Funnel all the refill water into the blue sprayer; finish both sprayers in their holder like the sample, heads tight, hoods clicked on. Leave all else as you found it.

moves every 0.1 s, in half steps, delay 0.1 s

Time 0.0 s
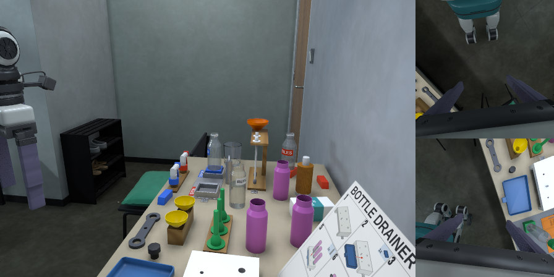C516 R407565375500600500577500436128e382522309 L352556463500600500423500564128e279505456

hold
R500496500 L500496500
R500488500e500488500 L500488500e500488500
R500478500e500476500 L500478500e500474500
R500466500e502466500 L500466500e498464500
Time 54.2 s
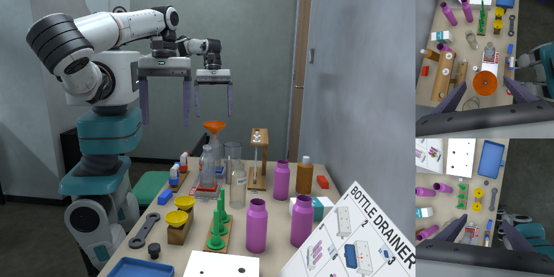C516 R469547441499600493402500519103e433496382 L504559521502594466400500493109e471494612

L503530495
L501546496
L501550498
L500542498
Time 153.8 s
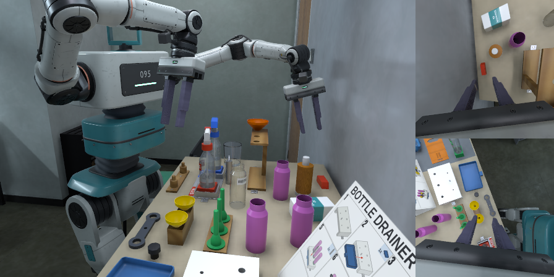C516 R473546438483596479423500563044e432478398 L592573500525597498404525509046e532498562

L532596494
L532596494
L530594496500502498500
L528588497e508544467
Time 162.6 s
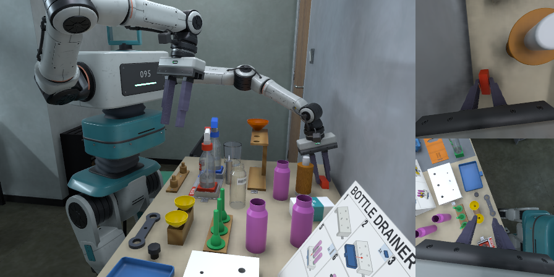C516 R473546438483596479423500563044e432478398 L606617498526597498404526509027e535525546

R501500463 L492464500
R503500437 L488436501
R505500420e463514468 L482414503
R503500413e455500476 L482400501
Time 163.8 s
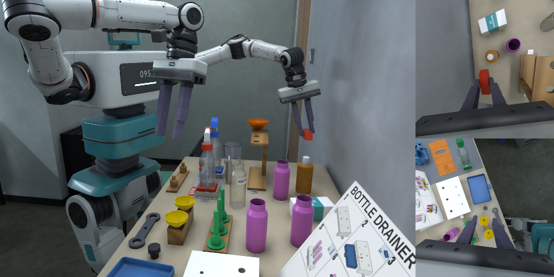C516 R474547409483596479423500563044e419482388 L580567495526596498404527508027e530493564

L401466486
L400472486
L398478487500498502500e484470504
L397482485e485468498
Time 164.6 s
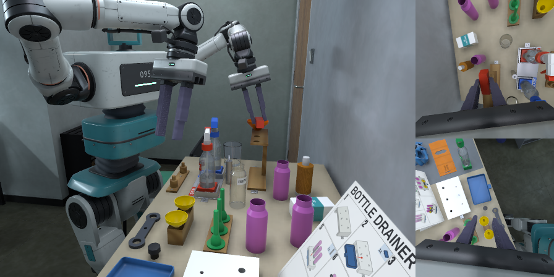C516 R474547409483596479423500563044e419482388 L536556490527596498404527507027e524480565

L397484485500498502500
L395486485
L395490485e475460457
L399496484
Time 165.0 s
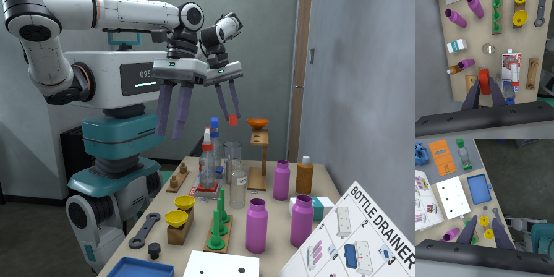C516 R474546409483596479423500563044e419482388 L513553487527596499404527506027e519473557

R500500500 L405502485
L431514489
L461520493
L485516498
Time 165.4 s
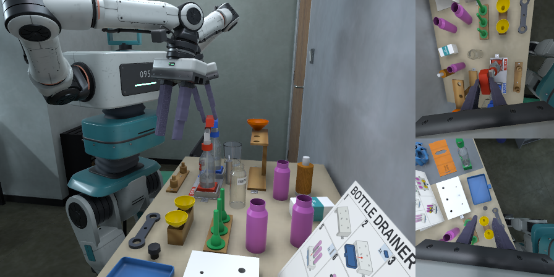C516 R474546409483596479423500563044e419482388 L498555484526596499404526506027e516468548

hold
hold
hold
hold
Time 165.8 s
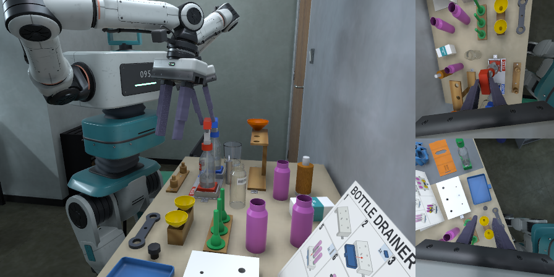C516 R474546409483596479423500563044e419482388 L498556484526597498404526506027e516468548

hold
hold
hold
hold
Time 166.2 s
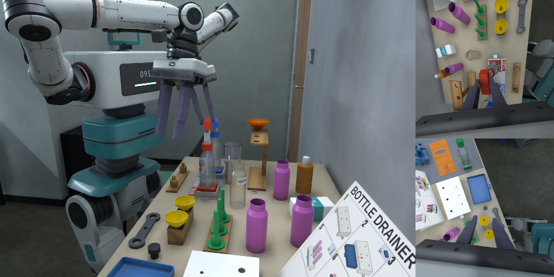C516 R474546409483596479423500563044e419482388 L498556484526597498404526506027e516469548

hold
hold
hold
hold
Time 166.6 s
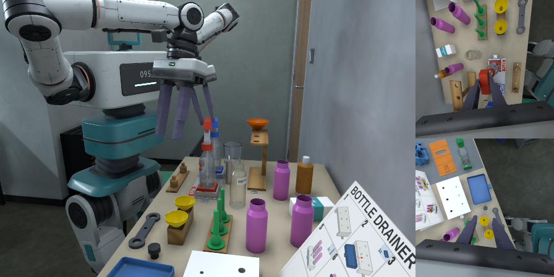C516 R474546409483596479423500563044e419482388 L498556484526597498404526506027e516469548

hold
hold
hold
hold
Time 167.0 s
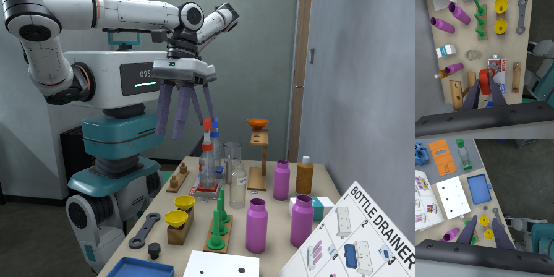C516 R474546409483596479423500563044e419482388 L498556484526597498404526506027e516469548

hold
hold
hold
hold
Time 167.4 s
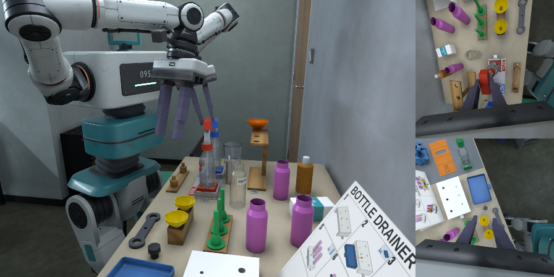C516 R474546409483596479423500563044e419482388 L498556484526597498404526506027e516469548

hold
hold
hold
hold
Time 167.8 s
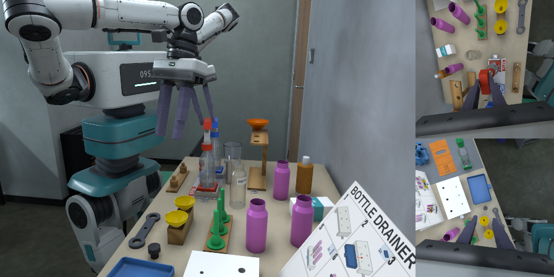C516 R474546409483596479423500563044e419482388 L498556484526597498404526506027e516469548

hold
hold
hold
hold
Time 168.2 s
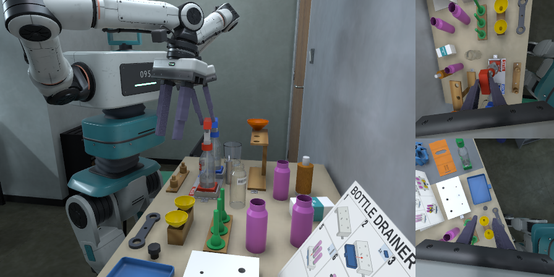C516 R474546409483596479423500563044e419482388 L498556484526597498404526507027e516469548

hold
hold
hold
hold
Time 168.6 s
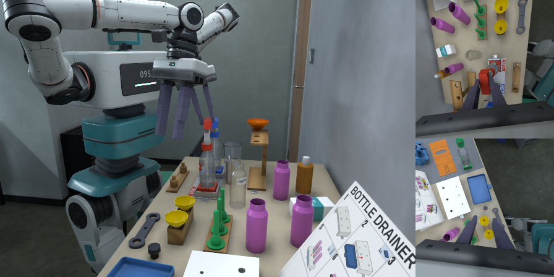C516 R474546409483596479423500563044e419482388 L498556484526597498404526506027e516469548

hold
hold
hold
hold
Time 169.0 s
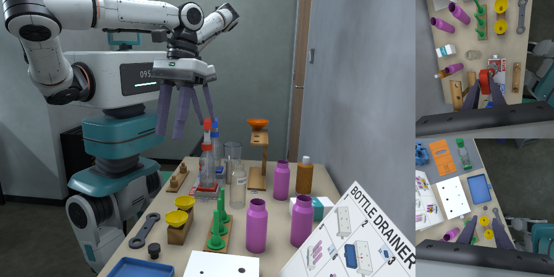C516 R474546409483596479423500563044e419482388 L498556484526597498404526506027e516469548

hold
hold
hold
hold
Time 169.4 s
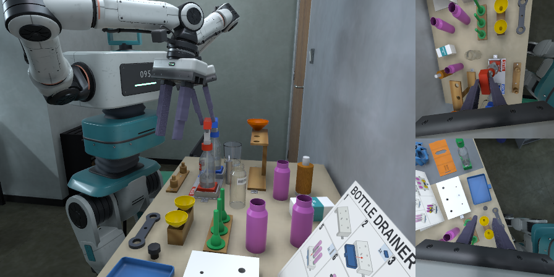C516 R474546409483596479423500563044e419482388 L498556484526597498404526506027e516469548

hold
hold
hold
hold
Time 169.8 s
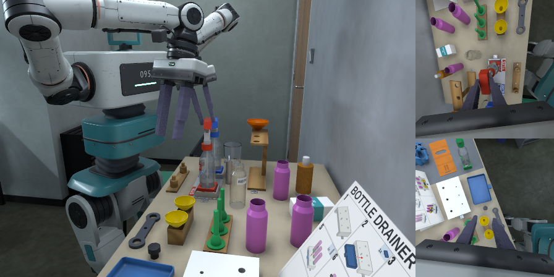C516 R474546409483596479423500563044e419482388 L498556484526597498404526506027e516469548

hold
hold
hold
hold
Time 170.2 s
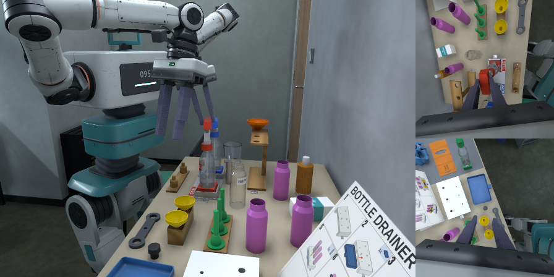C516 R474546409483596479423500563044e419482388 L498556484526597498404526506027e516469548

hold
hold
L500502500
L498510500
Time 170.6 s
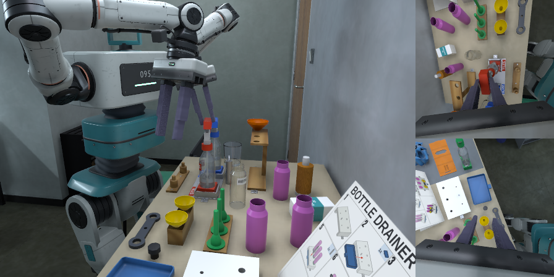C516 R474546409483596479423500563044e419482388 L498556484526597498404526506027e516469548

L496522501
L498536500
L500542500
L500534500
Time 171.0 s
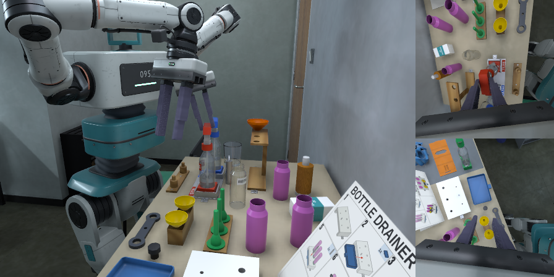C516 R474546409483596479423500563044e419482388 L497563484526597499404526507027e517471545

L500526500
L500520498
L500528500e501504487
L502534500e501506487
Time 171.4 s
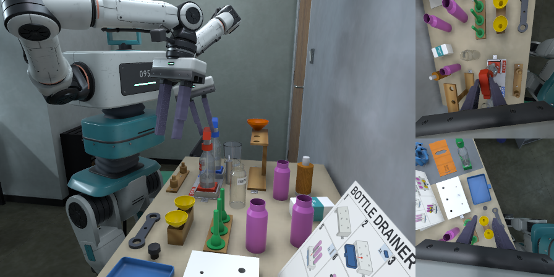C516 R474546410483596479422500563044e419482388 L497565484527596498404527506027e517470543

L502538500e505512486
L502538500e509516487
hold
L502532500
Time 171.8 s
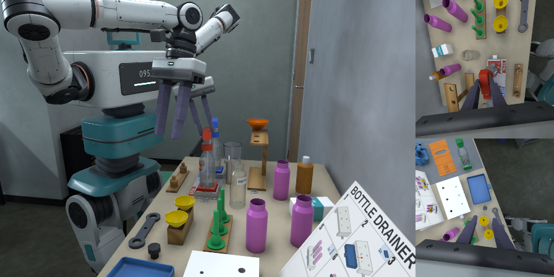C516 R474546410483596479423500563044e419482388 L497565484527596498404527506027e517470543

L502522500
L502510500
L502500500
R502498500 L500490500
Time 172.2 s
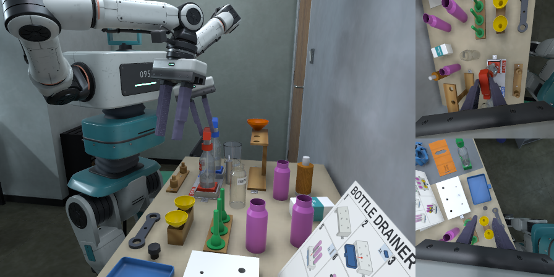C516 R474547409483596479423500563044e419482388 L497565484526596498404526506027e517471544

L500484500
L500486500
hold
hold
